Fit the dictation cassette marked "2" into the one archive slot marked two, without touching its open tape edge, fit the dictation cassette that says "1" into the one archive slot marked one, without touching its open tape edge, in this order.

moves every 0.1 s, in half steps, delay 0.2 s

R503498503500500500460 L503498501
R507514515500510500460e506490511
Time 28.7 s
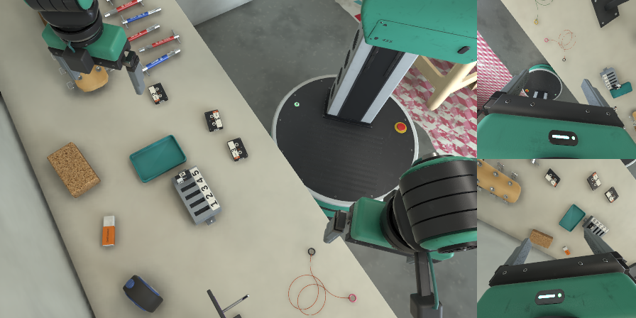C567 R446644346500600500597500476110e453599438 L551639273500600500403500524110e641602291

R512538536500524500460e515476535
R514554552500534500477e524464549
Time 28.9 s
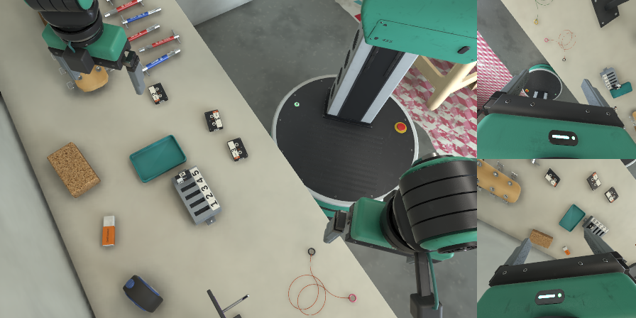C567 R446644346500600500597500475100e453599438 L551639273500600500403500524110e641602291

R516560558500538500500
R518562557500538500500
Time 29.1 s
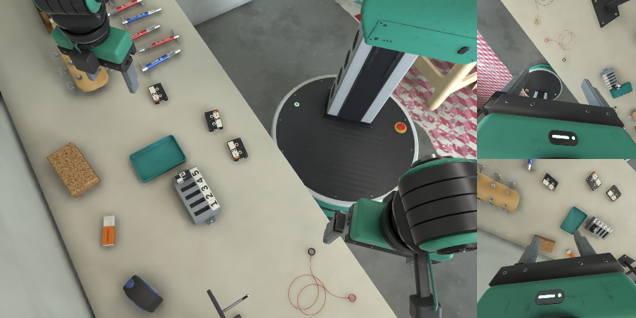C567 R447649350500600500594500465066e455596442 L551639273500600500403500524110e641602291

R518562557500538500500
R516564558500540500500
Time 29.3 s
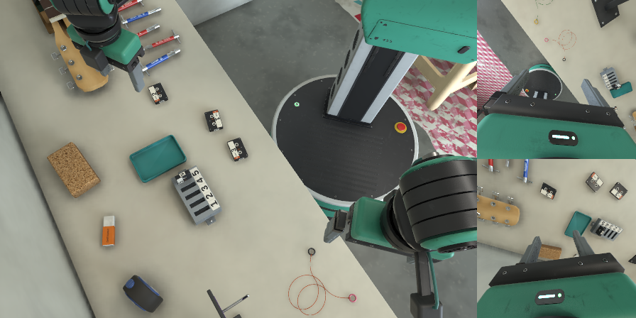C567 R449656356500600500588500452066e458592447 L552639273500600500403500524110e641602291

R516564556500540500500
R517564553500538500500
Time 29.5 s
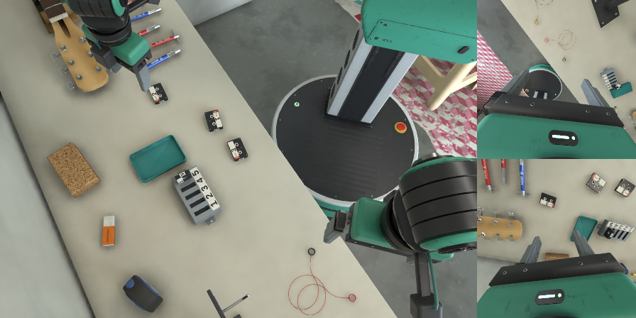C567 R450663362500600500580500440066e461588452 L551639273500600500403500524110e641602291

R516566551500538500500
R514568544500538500500
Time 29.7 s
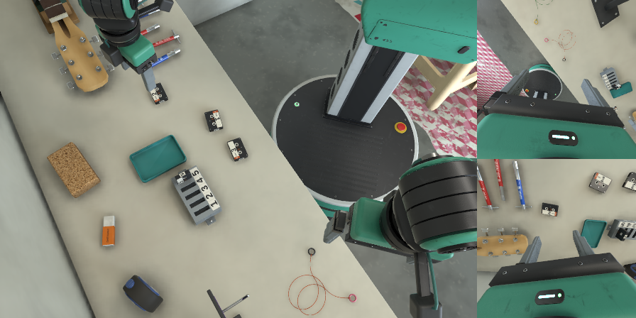C567 R452671368500600500570500429066e464584455 L551639273500600500403500524110e641603291

R510572532500538500500
R507562521500530500500
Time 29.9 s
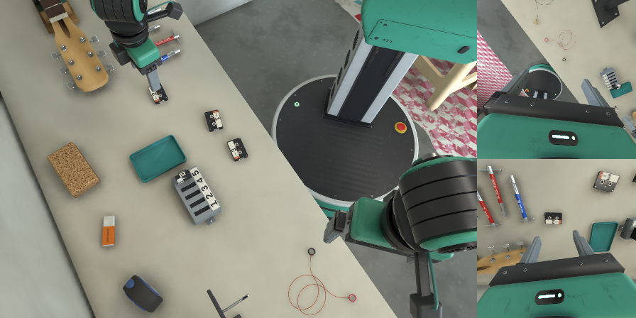C567 R453676372500600500562500421066e466582456 L551639273500600500403500524110e641602291

R504534511500516500500
R503508503501506502500
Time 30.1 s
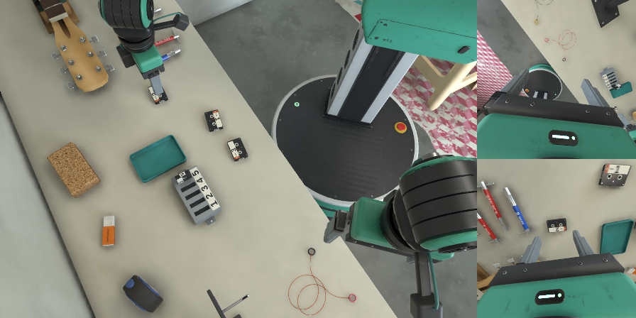C567 R455686376500600500547500412066e466582456 L551639273500600500403500524110e641603291

hold
R503498501
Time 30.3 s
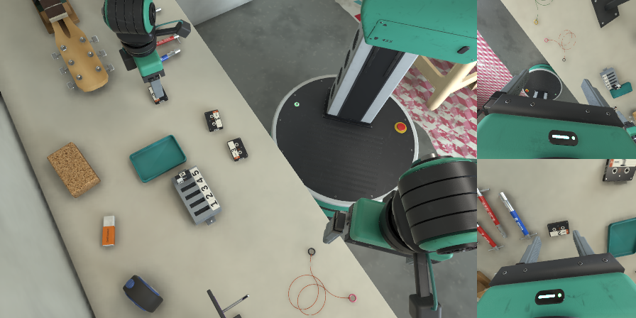C567 R455689377500600500544500410066e465582455 L551640273500600500403500524110e641603291

hold
hold
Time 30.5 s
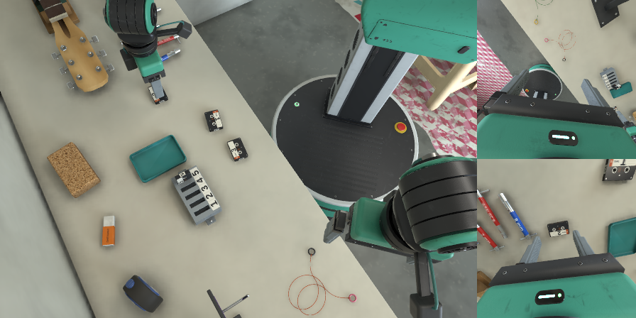C567 R455689377500600500543500410066e465582454 L551639273500600500403500524110e641603291

hold
hold
R505494503
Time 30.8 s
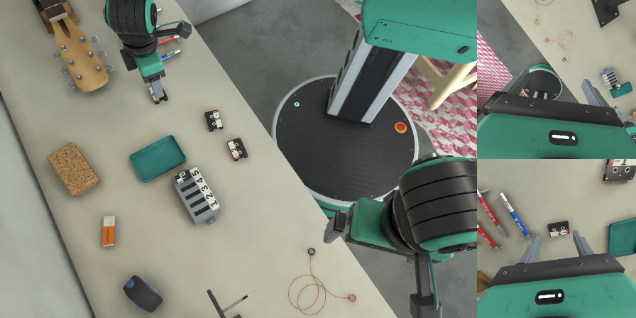C567 R455689377500600500543500410066e465582454 L551639273500600500403500524110e641603291

hold
hold
hold
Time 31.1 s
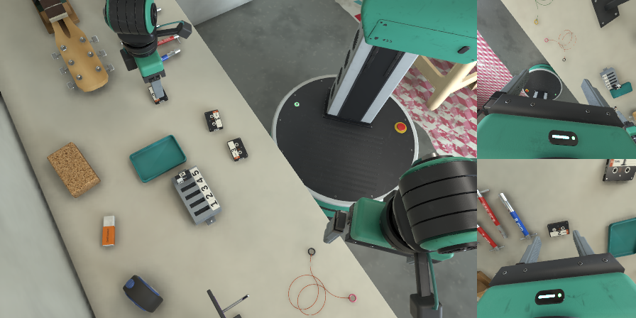C567 R455689377500600500543500410066e465582455 L551639273500600500403500524110e641602291

R505520496500498500500
R508542493
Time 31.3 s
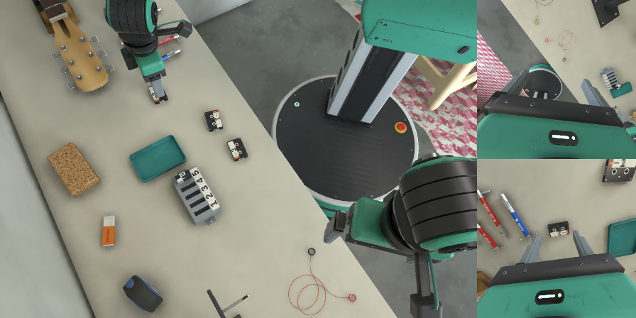C567 R455689377500600500543500410066e465582455 L551639273500600500403500524110e641602291

R507544496499498498500
R504528501
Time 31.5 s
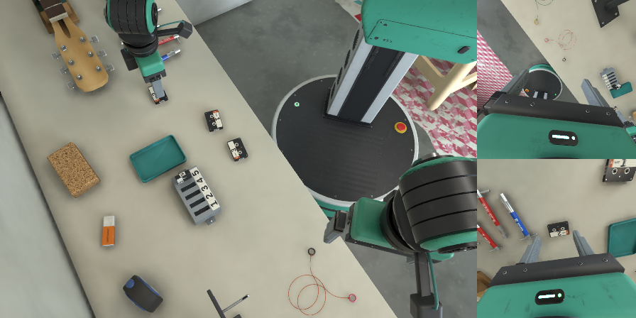C567 R455690376499600500544500410066e464583454 L552639273500600500403500524110e641602291

R503516501
R503508501
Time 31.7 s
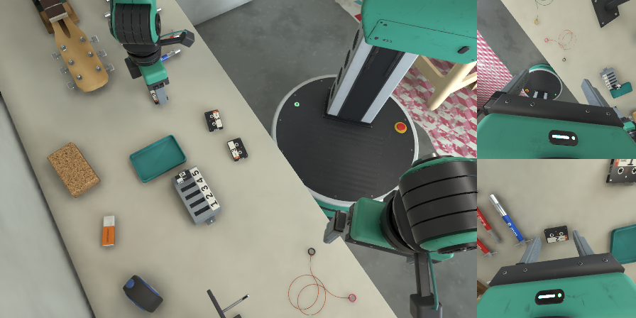C567 R456695376500600500544500410066e462586452 L551639273500600500403500524110e641603291

hold
hold
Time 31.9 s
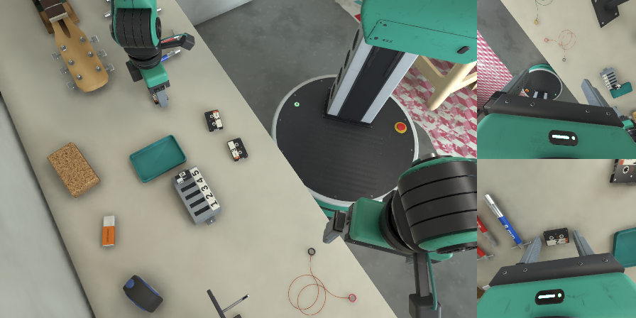C567 R456698376500600500545500411066e461587451 L551639273500600500403500524110e641602291

R501498502500500500460
R501498502500500500460
